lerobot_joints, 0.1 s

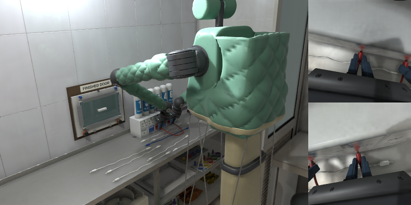R joints 68 49 -112 104 -145 50 -103, 708 -260 45, 39 4 -92, 9 -100 0, 12. L joints 78 7 -126 91 -133 60 -67, 701 -120 46, 40 3 -92, 8 -100 0, 12. Torso joints 925. Base. Camera -764 1078 880, 75 -59 -31, -63 -78 -4
{"right_j1.pos": 68.0, "right_j2.pos": 49.2, "right_j3.pos": -111.6, "right_j4.pos": 104.3, "right_j5.pos": -144.6, "right_j6.pos": 49.7, "right_j7.pos": -103.2, "right_grip.pos": 11, "left_j1.pos": 78.2, "left_j2.pos": 7.0, "left_j3.pos": -125.5, "left_j4.pos": 91.3, "left_j5.pos": -133.3, "left_j6.pos": 60.3, "left_j7.pos": -67.1, "left_grip.pos": 11, "t1.pos": 924.5, "forward.pos": 0.0, "left.pos": 0.0, "turn_left.pos": 0.0}

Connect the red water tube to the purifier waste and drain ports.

{"right_j1.pos": 67.6, "right_j2.pos": 48.9, "right_j3.pos": -110.8, "right_j4.pos": 103.3, "right_j5.pos": -146.5, "right_j6.pos": 49.1, "right_j7.pos": -102.1, "right_grip.pos": 0, "left_j1.pos": 78.2, "left_j2.pos": 7.1, "left_j3.pos": -125.7, "left_j4.pos": 90.4, "left_j5.pos": -134.5, "left_j6.pos": 60.1, "left_j7.pos": -66.8, "left_grip.pos": 0, "t1.pos": 924.7, "forward.pos": -0.2, "left.pos": 0.0, "turn_left.pos": 0.0}
